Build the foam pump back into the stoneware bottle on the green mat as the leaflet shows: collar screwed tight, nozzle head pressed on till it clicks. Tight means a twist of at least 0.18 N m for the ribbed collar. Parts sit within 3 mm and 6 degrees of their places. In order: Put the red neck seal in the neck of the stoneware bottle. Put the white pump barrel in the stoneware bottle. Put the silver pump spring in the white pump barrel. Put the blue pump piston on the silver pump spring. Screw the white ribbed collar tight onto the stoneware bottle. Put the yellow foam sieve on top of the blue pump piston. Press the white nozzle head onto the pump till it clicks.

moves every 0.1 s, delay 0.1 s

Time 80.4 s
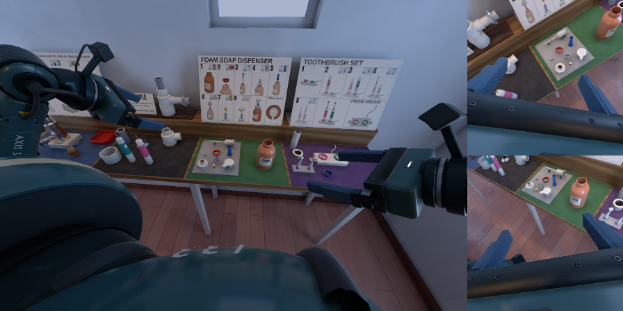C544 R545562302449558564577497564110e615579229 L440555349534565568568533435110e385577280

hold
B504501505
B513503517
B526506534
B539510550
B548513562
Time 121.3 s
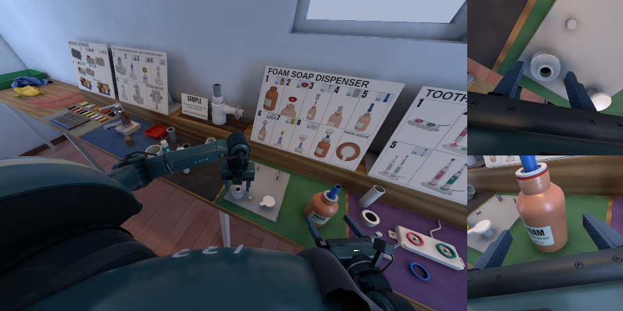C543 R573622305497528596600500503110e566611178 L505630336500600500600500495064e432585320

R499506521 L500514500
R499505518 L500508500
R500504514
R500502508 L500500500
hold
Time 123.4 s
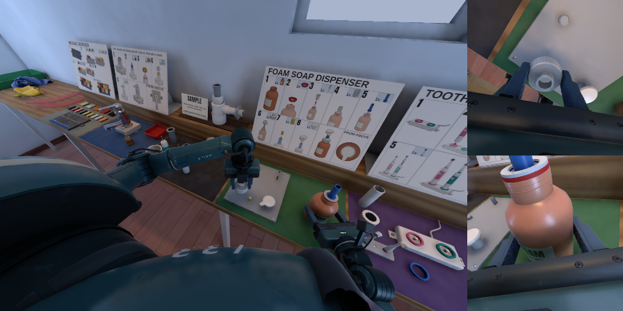C543 R573625316497527596600500504076e565614189 L509622335501600501600499505048e435583322

L542469485499484500500e540470522
L545469484499484500500e544468519
L546469484499484500500e546464516
L546469484500483500500e547460512
L546469484500483500500e548460506
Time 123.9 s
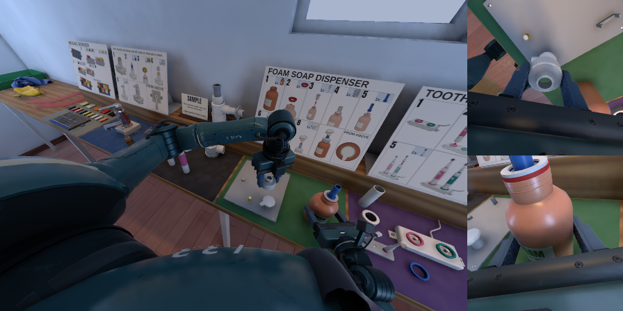C543 R573625316497527596600500504076e565614189 L531606327500600500594500534048e456567333

L547469484499484500500e548467499
L546469484499484500500e547469494
L545470484500484500500e545470490
L541475486500484500500e541476487
L536483488500485500500
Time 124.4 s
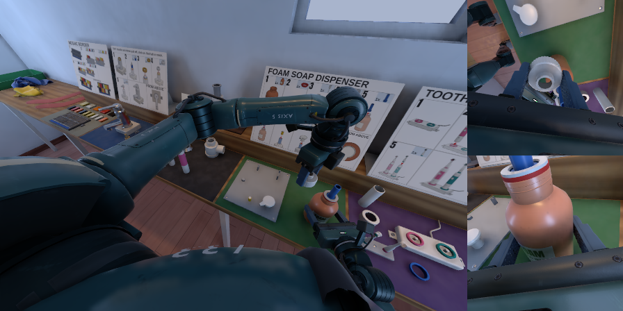C543 R573625316497527596600500504076e565614189 L555590319500600500580500560048e480549332

L534493488500487499500
L534500488500490499500
L529505491500493499500
L521506494500495500500
L511505497500497500500
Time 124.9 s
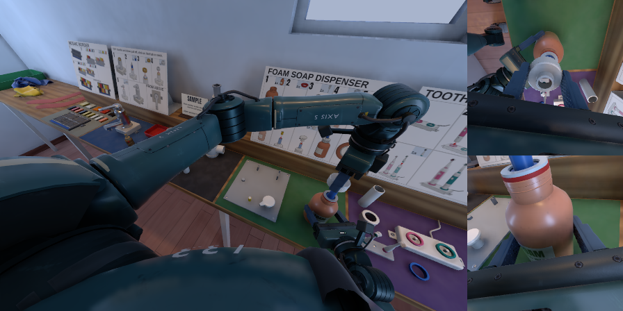C543 R573625316497527596600500504076e565614189 L572588314500600500567500574048e497544323

hold
hold
hold
hold
L500506501
L500511503
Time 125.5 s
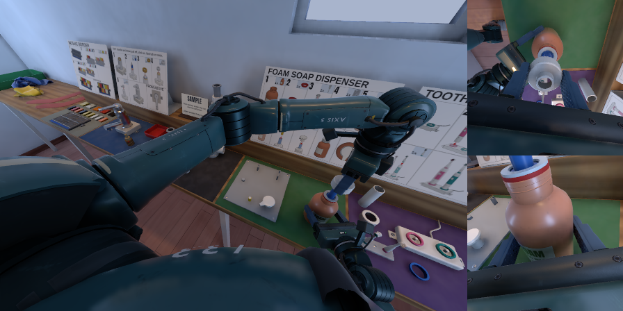C543 R573625316497527596600500504076e565614189 L574589313500600500566500575048e500545321

L500513504
L500512503
L500512502
L500512501
L500514500
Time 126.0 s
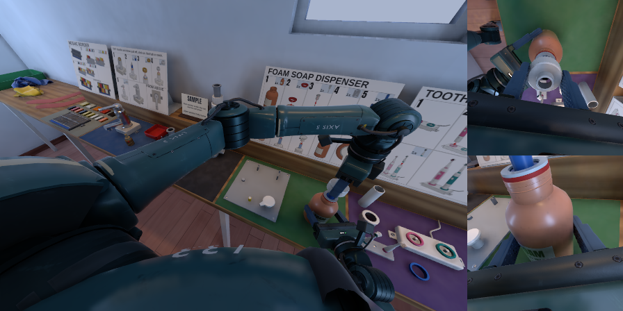C543 R573625316497527596600500504076e565614189 L573595314500600500566500575048e499548321

L500516500
L500517500
L500517500
L501515500
L500512500
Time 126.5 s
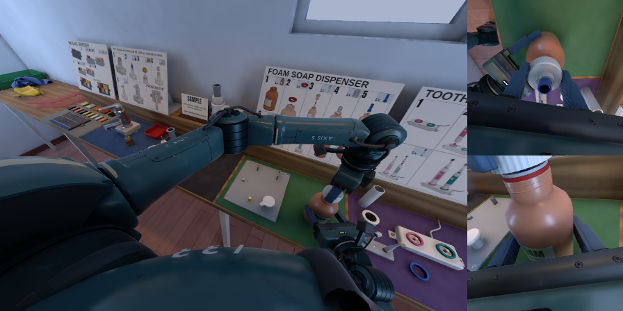C543 R573625316497527596600500504076e565614189 L573603314500600500566500575048e499552321

L500506500
L500502500
hold
hold
L500502500500512500500
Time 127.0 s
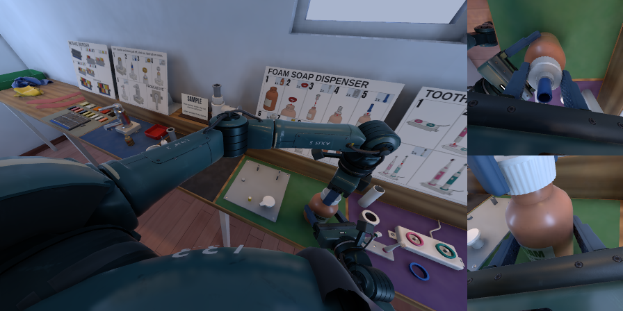C543 R573625316497527596600500503076e565614189 L573606314500600501566499575048e499553321

L500502500500526500500
L500502500500543500500
L500502500500555499500
L500502500500561499500
L500502500500563499500
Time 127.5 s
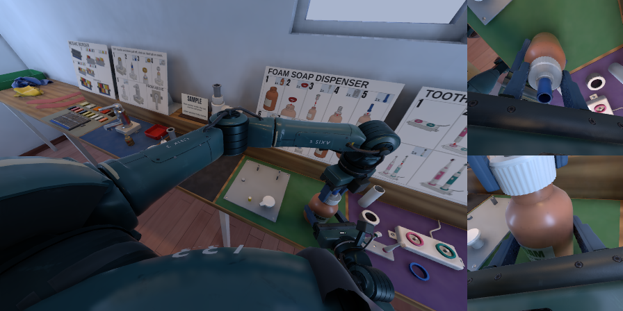C543 R573625316497527596600500503076e565614189 L574606315500600500598500519048e499552321

R501501500 L500502500500563499500
L500502500500563499500
L500502499500562499500
L500502499500563499500
L500502500500563499500
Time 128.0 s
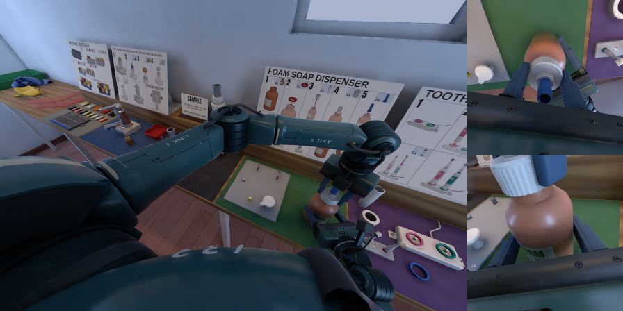C543 R573625316497527596600499504076e565614189 L574606314500600501561500421048e499550321

L499502500500563499500
L499502500500563499500
L499502500500563499500
R501501500 L499503500500562499500
L499503500500563500500
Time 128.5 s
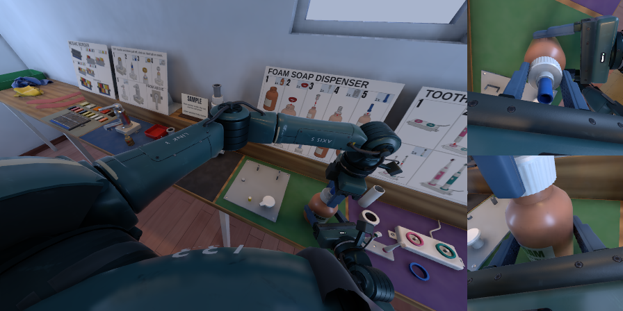C543 R573625316497527596600499504076e565614189 L574606314500600501455501410048e499548321

L499503500500563500500
L499503501500563500500
L499502501500562499500
L499502501500563499500
L500503501500563499500
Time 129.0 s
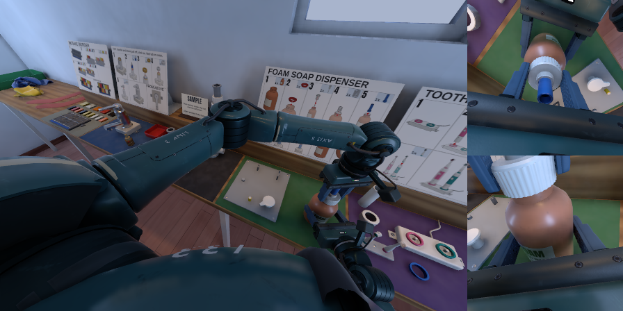C543 R573625316497527596600499504076e565614189 L574606314500600501400500500048e499547322

L500503501500561499500
L500503500500550499500
L500502500500537499515
L500502500499520499513
L501501500499508499500
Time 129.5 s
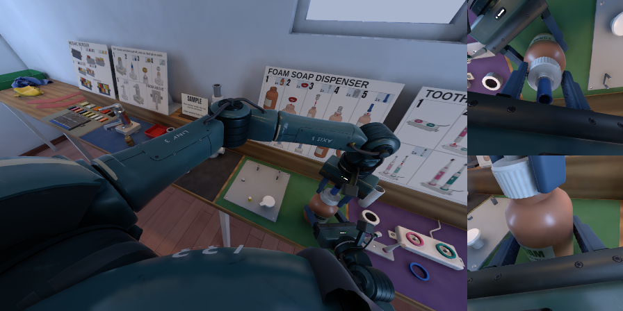C543 R573625316496527596600500504076e565614189 L573607314500600501436499576057e499546322

hold
L501500500500498500500
L500500501500487500500
L500500500500474500500
L500500500500458501500
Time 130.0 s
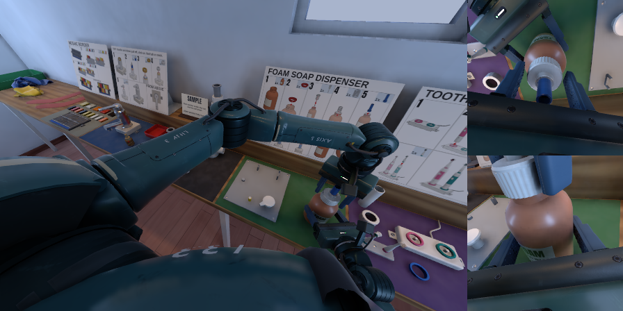C543 R573625316496527596600500504076e565614189 L573607314501600500429500570061e499546322

L500500500499446501500e501506499
L500500500499440501500
L500501501500438501500
L501500501500437500500
L501500500500438500500
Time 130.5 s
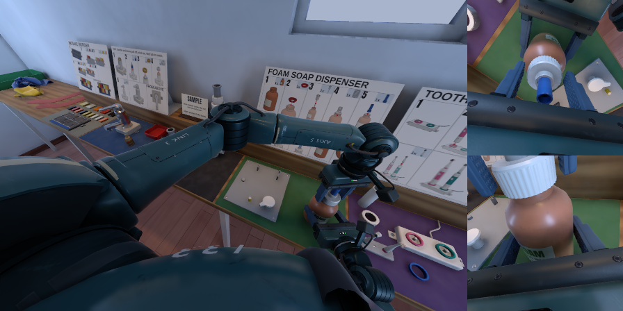C543 R573626316496527596600500504076e565614189 L574607314500600500402500479061e499548321

L500500500500438501500
L500501500500438501500
L500501500500438500500
L500500500499438500500
L500500500499438501500
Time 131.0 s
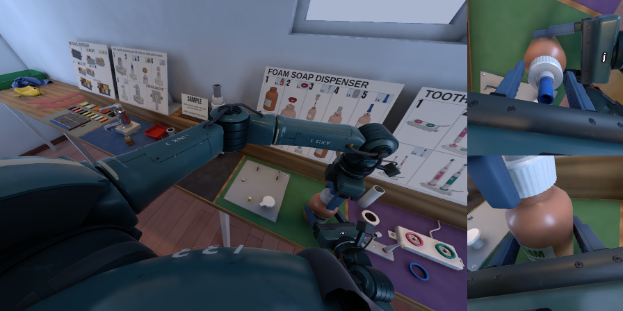C543 R573626316496527596600500504076e565614189 L574607314501600501476501403061e499549321

L500500501499438501500
L500500500500438501500
L500500501500438501500
L500500500500438501500
L500500500500438500500
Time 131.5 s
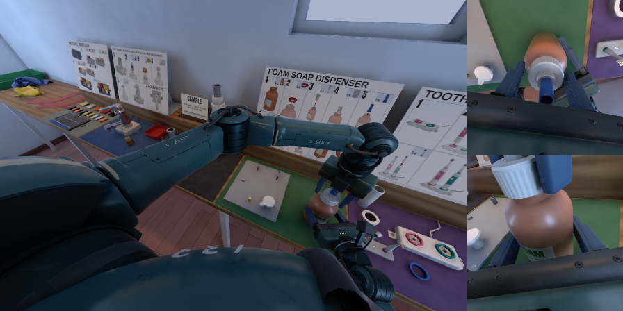C543 R573626316496527596600500504076e565614189 L573607315500600500576500436061e499550321

L500500500500438500500
L500500500499438501500e500507499
L500500500499438501500
L500501500500440501500
L500500500500450500500
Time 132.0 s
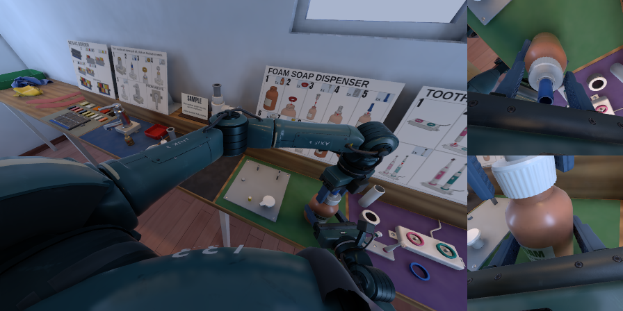C543 R573625316496527596600500504076e565614189 L573607314500600500592500540061e499552321

L500500500500464500500
L500500501500480500500
hold
hold
hold
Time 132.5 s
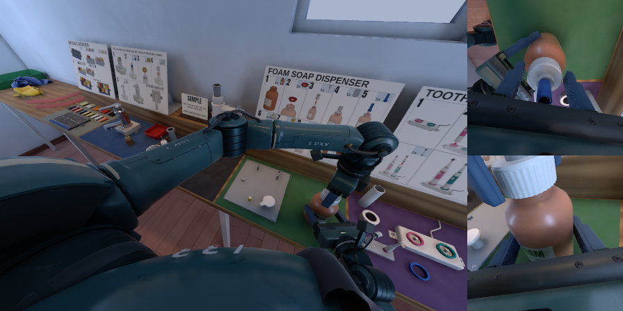C543 R573625316496527596600500504076e565614189 L573607314501600501565499576061e498553321

L500500500500500500493
hold
hold
L500500500500501500493
hold
L500500500500500501493
